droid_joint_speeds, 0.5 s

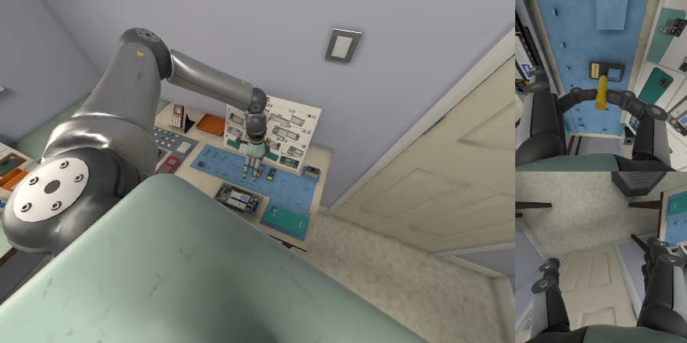R joints -2 133 15 120 -74 42 42, 396 -398 1214, 0 0 -100, 0 100 0, 126, tips 0 -75 145, 23 74 147, 0 74 147, -23 74 147. L joints 96 47 -124 102 -58 3 -31, 481 276 855, -5 -7 -100, 99 10 -6, 8, tips 0 14 128, 23 -86 142, 0 -11 131, -23 -78 145. Torso joints 788. Base. Head 33 58. Camera 112 37 1500, 44 29 -85, 55 -84 0

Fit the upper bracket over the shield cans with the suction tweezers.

[-0.01, 0.00, 0.00, -0.01, 0.00, 0.00, 0.00, 0.00, 0.000, 0.000, 0.000, 0.000, 0.000, 0.000, 0.000, 0.000, 0.000, 0.000, 0.000, 0.000, -0.05, -0.01, -0.01, -0.05, 0.05, -0.01, -0.03, 1.00, 0.000, 0.000, 0.000, 0.000, 0.000, 0.000, 0.000, 0.000, 0.000, 0.000, 0.000, 0.000, 0.000, 0.000, 0.000, 0.000, 0.00, 0.00]
